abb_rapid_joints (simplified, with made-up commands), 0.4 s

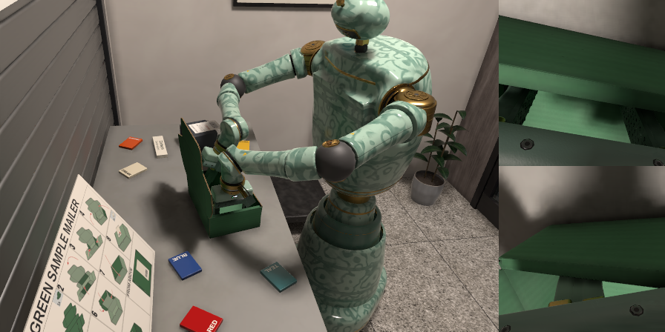R joints 79 22 -87 97 75 -101 19, 557 -73 37, 43 -6 -90, -90 1 -43, 0. L joints 96 22 -108 83 112 -79 -9, 536 96 15, 0 -6 -100, 100 -5 0, 75. Torso joints 262. Base. Camera 887 953 790, -36 -77 -53, -92 40 5
T_ROB_R: MoveAbsJ [79.0,21.9,-87.2,96.6,75.0,-101.2,19.3], v10, fine, tool0;
T_ROB_R: g_MoveTo 0.0;
T_ROB_L: MoveAbsJ [95.8,21.8,-108.2,82.6,112.0,-78.9,-8.9], v10, fine, tool0;
T_ROB_L: g_MoveTo 74.8;
Set_torso [261.7];
Set_base [0.0,0.0,0.0];

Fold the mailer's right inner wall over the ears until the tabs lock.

T_ROB_R: MoveAbsJ [77.8,21.5,-87.6,94.9,72.8,-99.7,18.5], v30, fine, tool0;
T_ROB_L: MoveAbsJ [94.7,21.5,-108.3,81.5,111.7,-78.3,-10.2], v20, fine, tool0;
T_ROB_L: g_MoveTo 75.0;
Set_torso [260.8];
